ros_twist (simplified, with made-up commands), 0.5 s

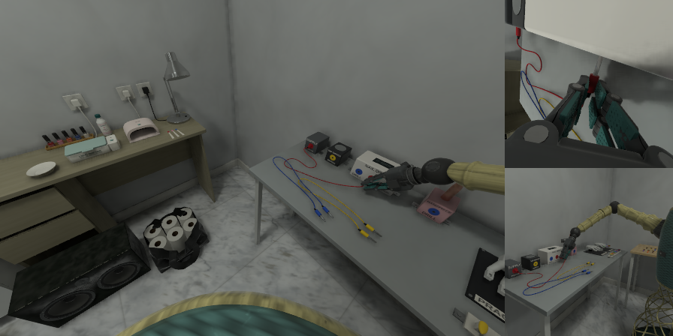R 804 -275 51, 35 55 -76, -41 -64 -65, 13. Base. Camera 130 27 604, 72 24 -65, 32 -95 0

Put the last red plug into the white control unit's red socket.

twist: {linear: {x: 0.021, y: -0.013, z: 0.001}, angular: {x: 0.00, y: 0.00, z: 0.00}}
gripper: {position: 0.000}
cmd_vel: {linear: {x: 0.000, y: 0.000}, angular: {z: 0.000}}
